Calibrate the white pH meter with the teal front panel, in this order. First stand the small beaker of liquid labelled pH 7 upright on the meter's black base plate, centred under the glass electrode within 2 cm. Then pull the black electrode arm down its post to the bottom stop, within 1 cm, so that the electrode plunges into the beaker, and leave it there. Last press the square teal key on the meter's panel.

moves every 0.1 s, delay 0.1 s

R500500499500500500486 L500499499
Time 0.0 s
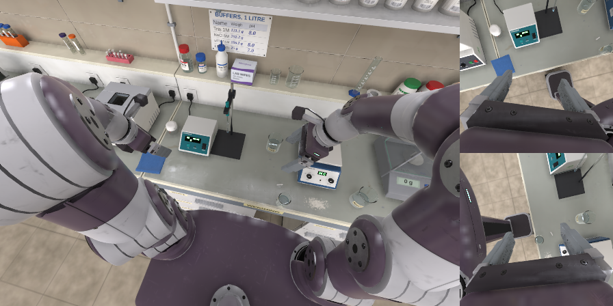C558 R541624323460591513525497597094e554530262 L441624333518592535580507440094e462530267

R502502499500500501500
R505506497501501502500
R510515495501501504500 L501500500
R516526492502501506500
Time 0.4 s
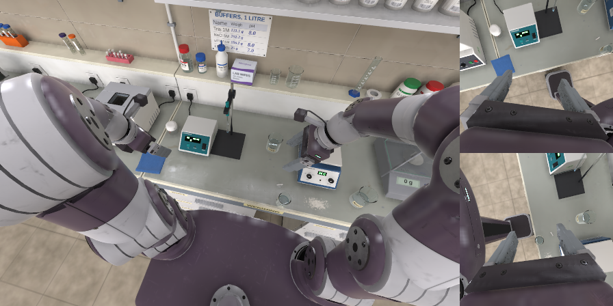C558 R542626322458590514526497597080e555530262 L441624333518592535580507440094e462530267

R521534490502502507500
R524538488503503508500
R526541488503503509500
R526542488503503509500
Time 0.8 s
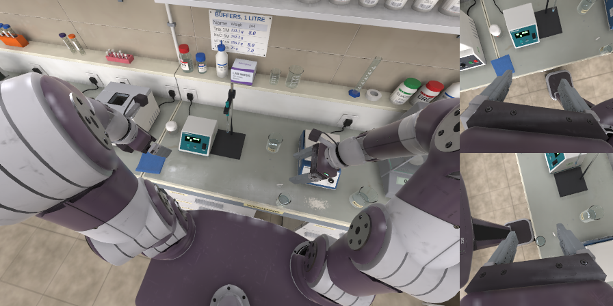C558 R551641318448584518529498596080e563534272 L441624333518592535580507440094e462530267

R525541488503503509500
R525542487503503508500
R524541487502503508500
R522542488502502508500
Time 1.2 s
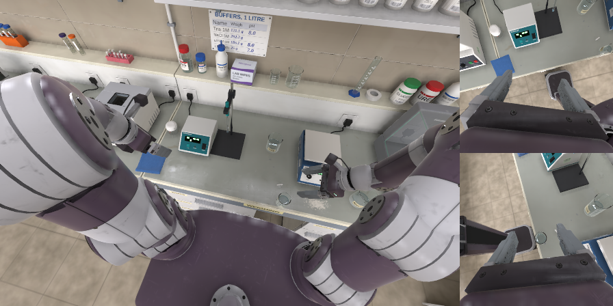C558 R561658313438575523533498594080e582547284 L441624333518592535580507440094e461530267

R519542490502502507500
R516543491502502506500
R512542493502502505500
R507540495501501503500
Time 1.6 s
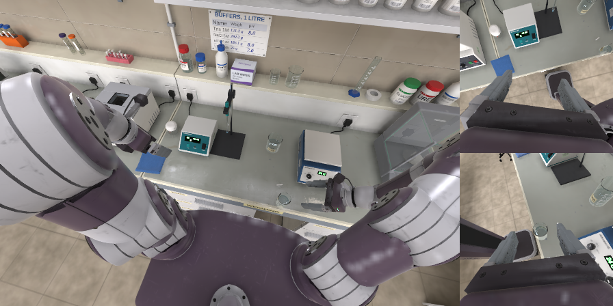C558 R569676310430566527536500593080e602567288 L441624333518592535580507440094e461530267

R502533498500501502500
R498522500
R498511500
R498504499
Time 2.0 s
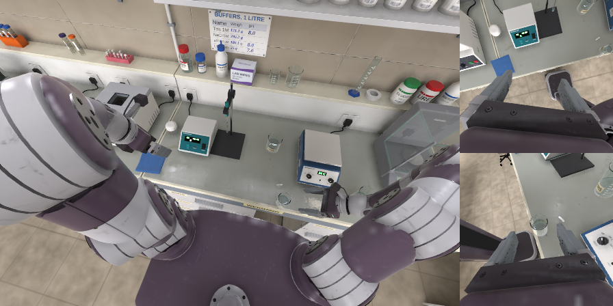C558 R570688309428564528537501593080e609582290 L441624333518592535580507440094e461530267

hold
hold
L499499499
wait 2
R499498500
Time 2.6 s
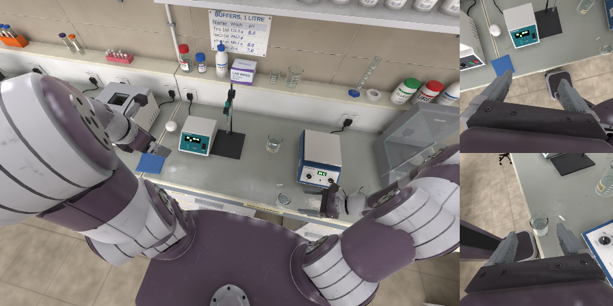C558 R570689309429564528537501593080e609583290 L441624333518592535580507440094e461530267

hold
hold
R499500499
R497505501
R493511503
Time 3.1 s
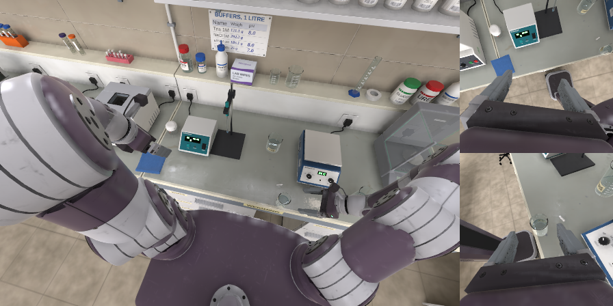C558 R570688309429564528537501593080e609583290 L441624333518592535580507440094e461530267

R488518505
R484524507
R483528509
R483528509
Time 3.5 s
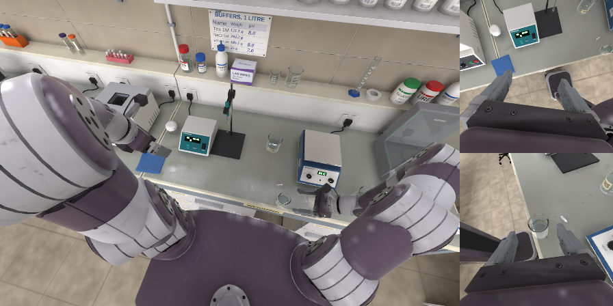C558 R565696312428564528537501593080e608590295 L441624333518592535580507440094e461530267

R483526507
R484524507
R485522506
R487518505
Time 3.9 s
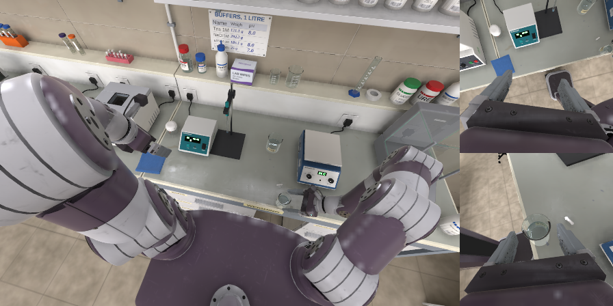C558 R558707315428564527537501593080e604602301 L441624333518592535580507440094e461530267

R490514504
R492510502
R495506500
hold
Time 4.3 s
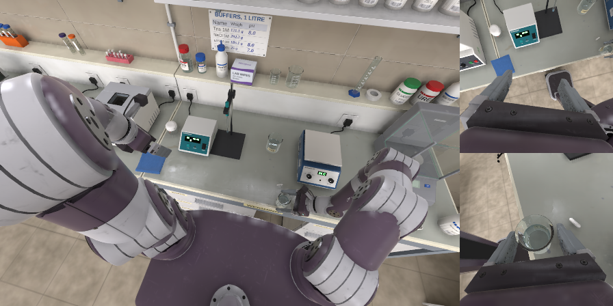C558 R554714317428564528537501593080e600609304 L441624333518592535580507440094e461530267

hold
hold
R500499500501500500460
R500499500501500500460
R500499499500500500460
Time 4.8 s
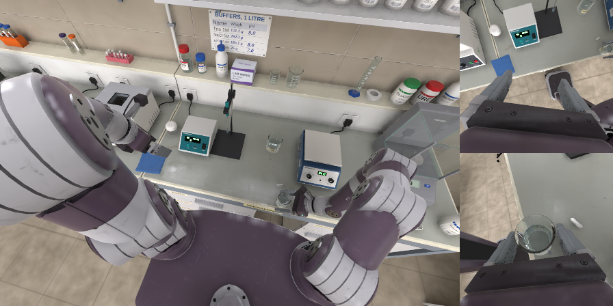C558 R553715317429564528537500593078e600609305 L441624333518592535580507440094e461530267

R499499499500500500460
R499499499500500500490
R500499499500500500490
R500497500500500500490
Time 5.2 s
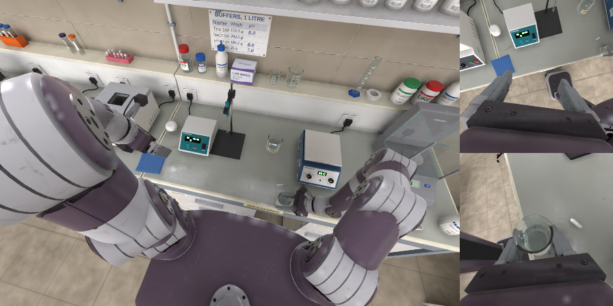C558 R553715317429564528537500593054e600609304 L441624333518592535580507440094e461530267

R500492500
R498486501
R497481503500501500500
R493481508500503500500
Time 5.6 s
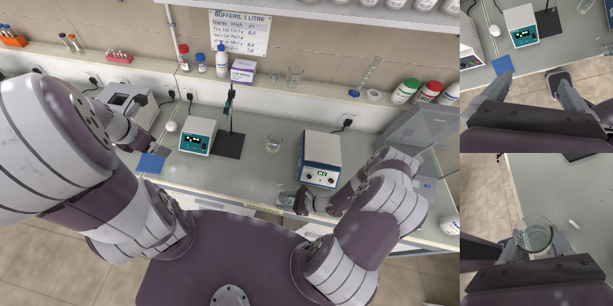C558 R553712317429564528537500593054e600606305 L441624333518592535580507440094e461530267

R488486514500504500500
R482492521500506500500
R476497529501508500500
R473500534501509500500
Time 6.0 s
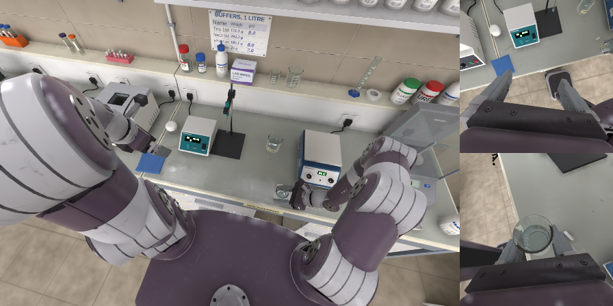C558 R549706323431565532542501591054e593600309 L441624333518592535580507440094e461530267

R472500535501510500500
R472500536501511500500e460502520
R471500536501511501500e459502519
R471501536500511501500
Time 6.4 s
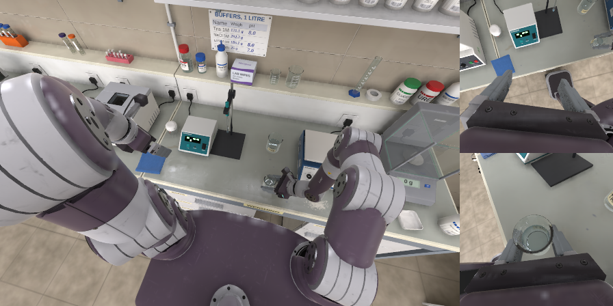C558 R537707338436565542555500584054e577601317 L441624333518592535580507440094e461530267

R472500536500511500500
R472500536501510500500
R472500535501510500500
R472500536501511500500
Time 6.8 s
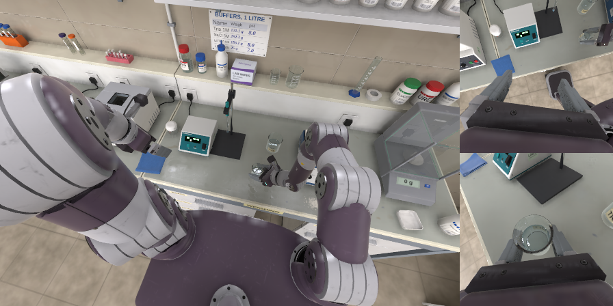C558 R525708353443565550566501575054e559602322 L441624332518592535580507440094e462530267

R472499535500511500500
R472499536500510500500
R472500535501510500500
R474500533501510500500
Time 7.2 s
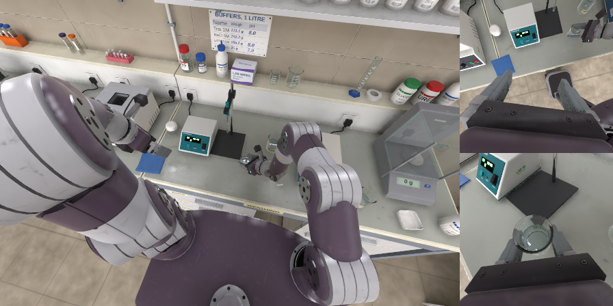C558 R513708368451565558577501564054e544603323 L441624332518592535580507440094e462530267

R477499529500509500500
R482499523500507500500
R489499514500505500500
R495498507
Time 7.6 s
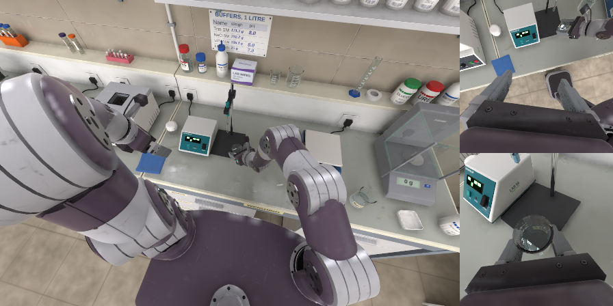C558 R503709380459565564584500554054e534606322 L441624332518592535580507440094e462530266

R499498502
hold
hold
hold
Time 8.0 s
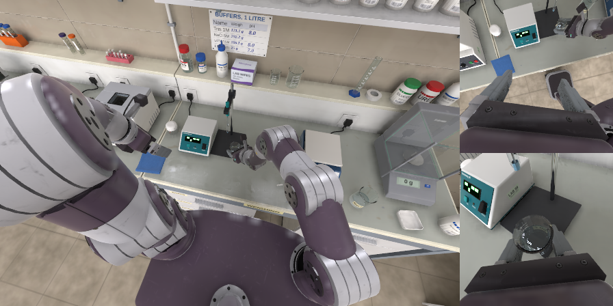C558 R501709383460565565585500552054e532607322 L441624332518592535580507440094e462530266

hold
hold
R502499498
hold
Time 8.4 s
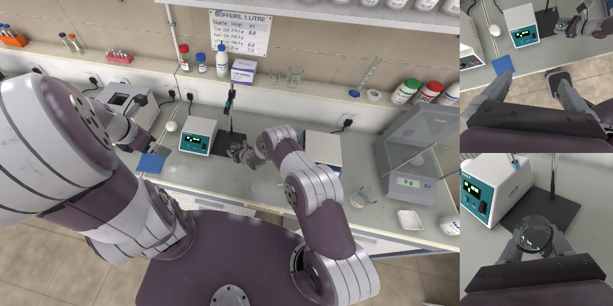C558 R501709383460565565585500552054e532607322 L441624332518592535580507440094e462530266

hold
hold
R499499502
R496499506
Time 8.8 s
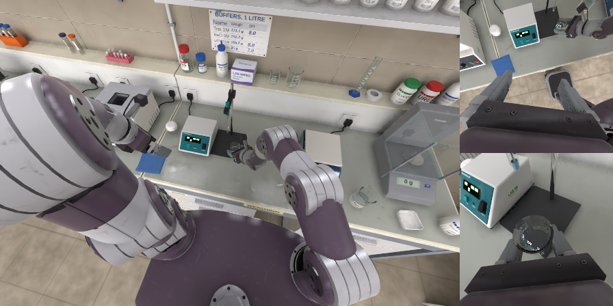C558 R501709382460565565585500552054e532607322 L441624332518592535580507440094e462530266

R491499512
R487499517
R485499520
R485500520
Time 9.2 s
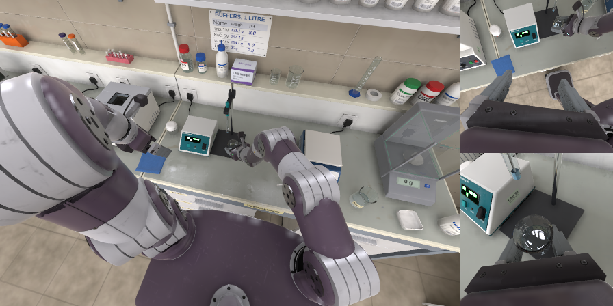C558 R497709388460565565585500552054e530609322 L441624332518592535580507440094e462530267

R488503516
R493506511
R497507505
R499506501
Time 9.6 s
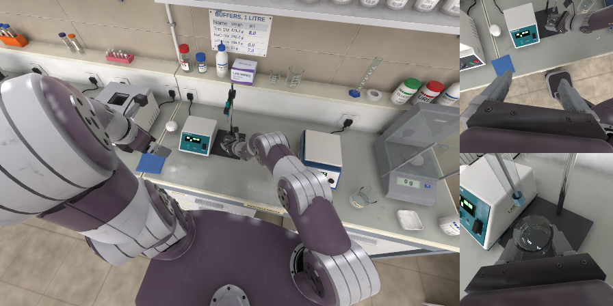C558 R492711395460565565585500552054e528615322 L441624332518592535580507440094e462530266

R500504499
hold
hold
hold
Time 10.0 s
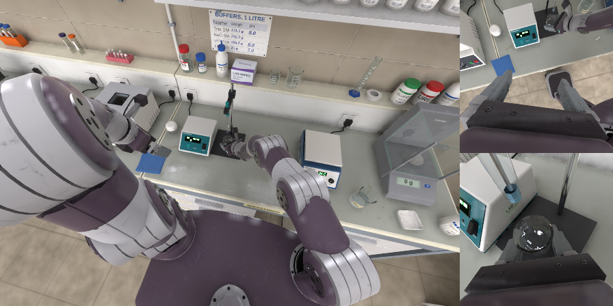C558 R492713396460565565585500552054e528618322 L441624332518592535580507440094e462530266

R501499498501500500540 L507500503500499500460
L514502508500497499460
L525504516500494497463
L535506524500491496500
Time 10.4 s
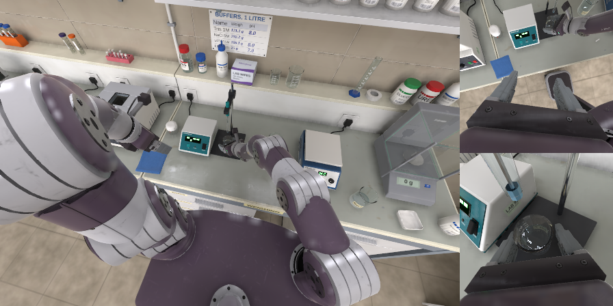C558 R492713396460564565585500552090e528618322 L443625334518592535581507441058e461530267

R503495495 L543508529499490495500
R506491490 L547508532499489495500
R509485485 L547507532500488495500
R512481480499500500500 L548507532501488495500
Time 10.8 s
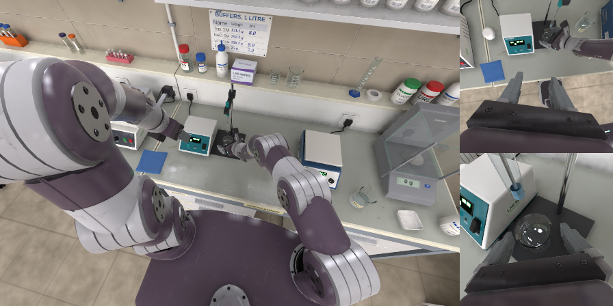C558 R493711394460564565585500552094e528615322 L459629346518592536588501453052e459530275

R515479474498500499500 L545507532500489495500
R518478470497500499500 L542506534500491495500
R521479465496500498500 L537504536501492495500
R524479460495500497500 L533503537501493496500
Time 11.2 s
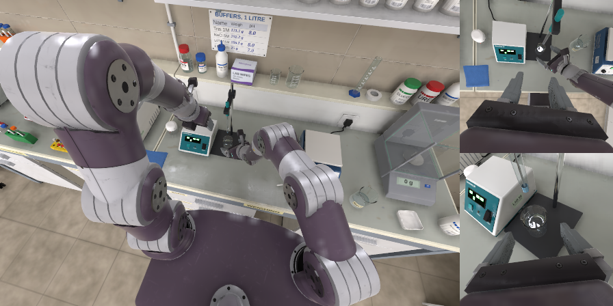C558 R499703384461566564585500552094e530602321 L477633361517591538595495468052e462532289

R525480456493500496500 L527502537501495497500
R526480455492500496500 L521500536501497498500
R525481457493500496500 L514499528
R522483461494500496500 L508499519
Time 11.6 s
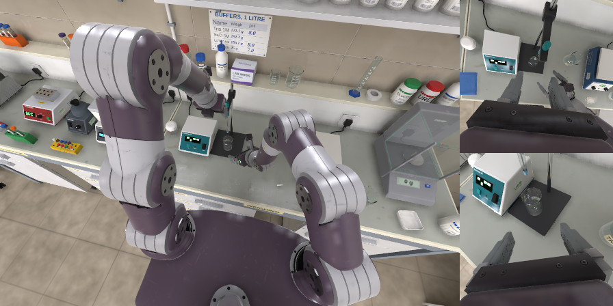C558 R509695367465573558586500552094e535586317 L488634377518590539597492475052e467537302

R516487471495500497500 L503499509
R510492481496500498500 L501498502
R505496491
hold
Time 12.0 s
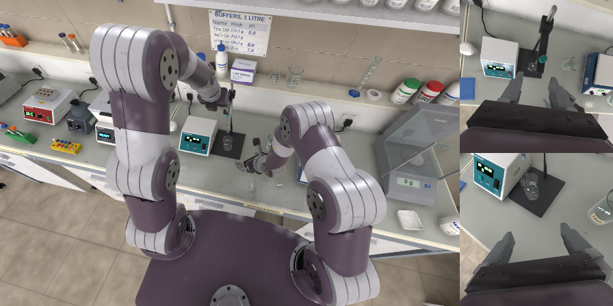C558 R516689355468578553586500552094e538576313 L489634382518590539597492475052e468539306

R500499499
hold
L500499499
hold
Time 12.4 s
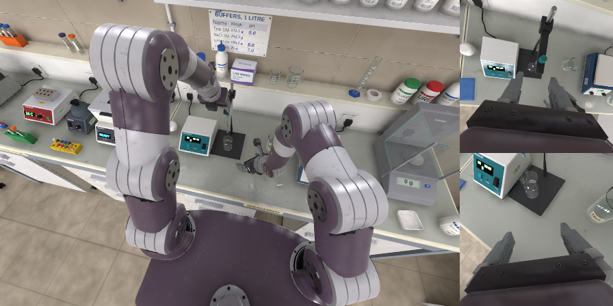C558 R517689354468579553586500552094e538576313 L489634382518590540597492475052e468539306

hold
hold
hold
L502504500
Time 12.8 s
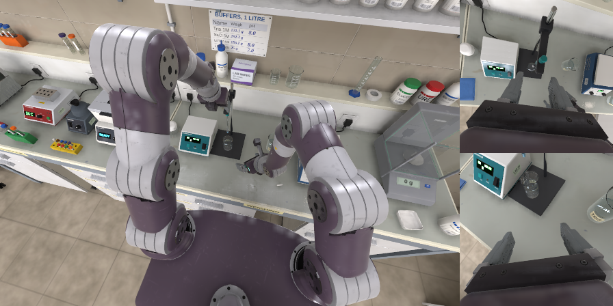C558 R517689354468579552586500552094e538576313 L489634382518590540597492475052e468539306

L504508502
L506514506
L508519508
L508522508500501500500
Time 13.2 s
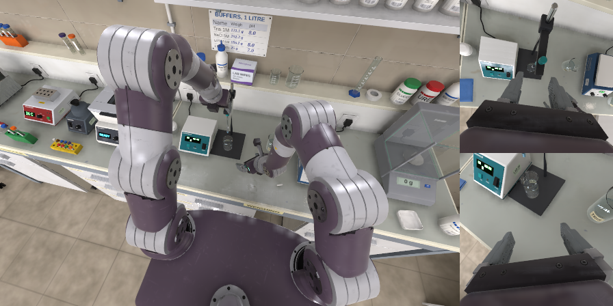C558 R517689354468579553586500552094e538576313 L491638384518590539597492475052e469541309

L507520508
L506518507
R500499498 L505515506
L504512504
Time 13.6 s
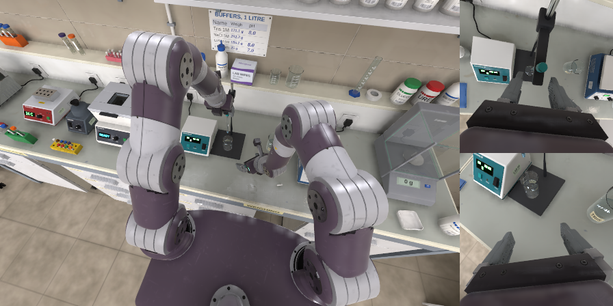C558 R517689354468579552586500552094e538576312 L494647388518590539596492474052e471546316

L503509503
hold
L500501499
hold
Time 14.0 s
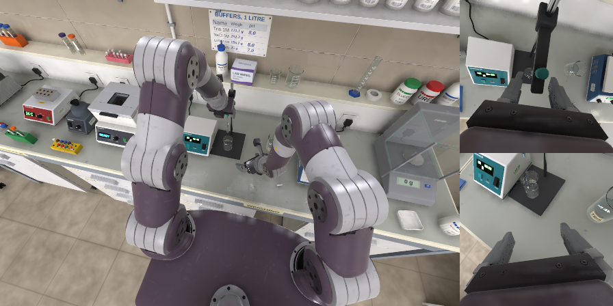C558 R517689354468579552586500552094e538576312 L495651390518590539596492474052e472549320

hold
hold
L501499499
L501499499500500500460
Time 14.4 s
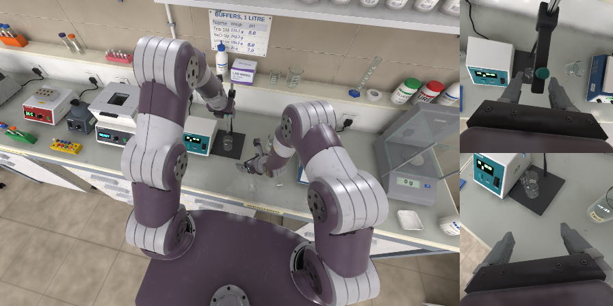C558 R517689354468579552586500552094e538576313 L495651390518590539596492474052e472549320

L500499499500500500460
L500499499500500500460
hold
L499500499
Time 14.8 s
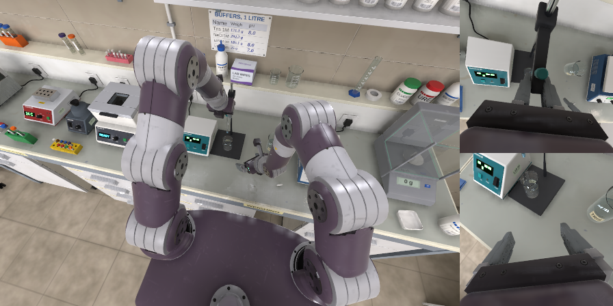C558 R516689354468579552586500552094e538576313 L495651390518590539596492474024e472549320

L499504499
L499512499
L499520499
L499526499
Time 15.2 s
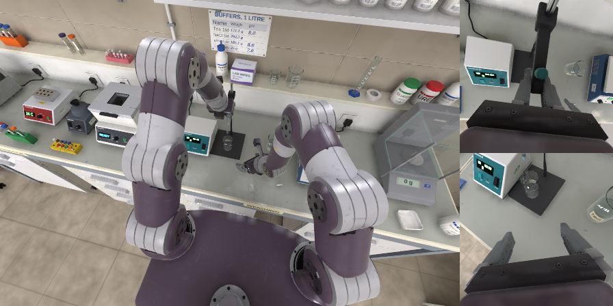C558 R516689354468579553586500552094e538576313 L495654390518590539596492474024e472550321

L499530499
L499532499
L499533499
L498531498
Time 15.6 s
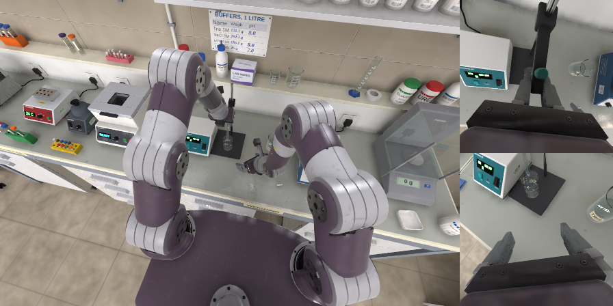C558 R517689354468579553586500552094e538576313 L495666390518590539596491474024e474558326

L498528498
L498524498
L498518498
L498512498
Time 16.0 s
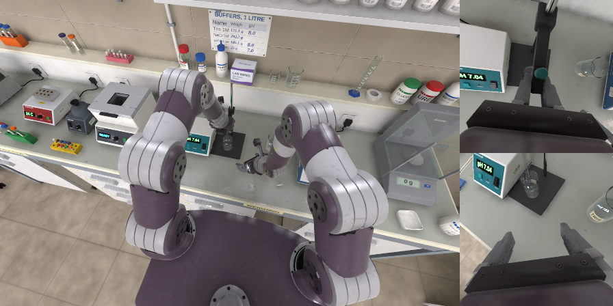C558 R517689354468579552586500552094e538576313 L495678390518590539596492474024e474569328

L498509498
L498506498
L498506498
hold
